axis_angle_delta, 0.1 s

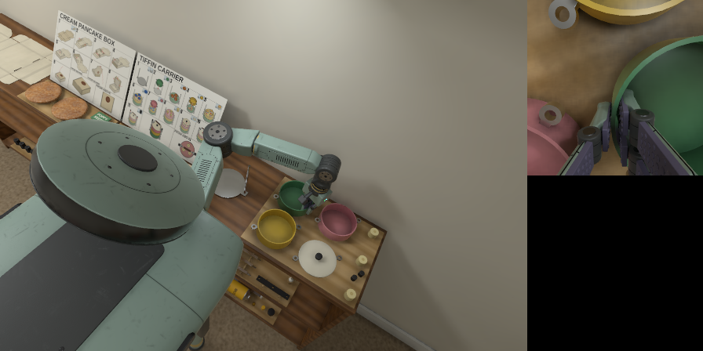R 656 -218 42, 0 0 -100, 34 94 0, 6. Base. Camera -34 -275 1037, 57 21 -79, 52 -84 15

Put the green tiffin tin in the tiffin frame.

position: 0.0 0.0 0.8; rotation: -0.83 -0.55 0.01 0.1; gripper: 0.0
base: 0.0 0.0 0.0
